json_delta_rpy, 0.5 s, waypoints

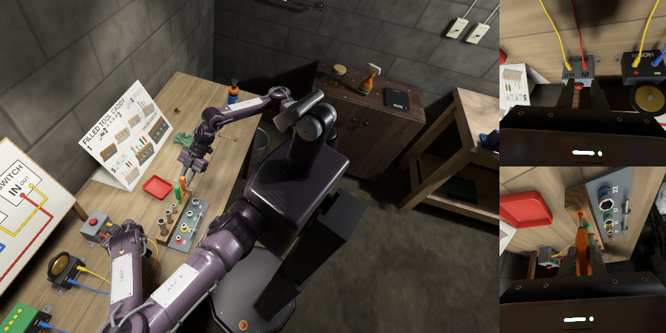R 435 78 149, -10 64 -77, -99 -14 0, 23. L 448 393 137, 64 10 -76, -15 99 1, 27. Base. Camera -71 460 1100, 31 -53 -79, -76 -63 13

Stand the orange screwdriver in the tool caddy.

{"right": {"position": {"x": -0.1, "y": -0.1, "z": -4.7}, "rotation": {"roll": -0.1, "pitch": -0.2, "yaw": -0.1}, "grip": 0.34}, "left": {"position": {"x": -0.1, "y": 0.0, "z": 0.3}, "rotation": {"roll": 0.0, "pitch": -0.1, "yaw": 0.0}}, "base": {"forward": 0.1, "left": -0.2, "turn_left": 0.0}}
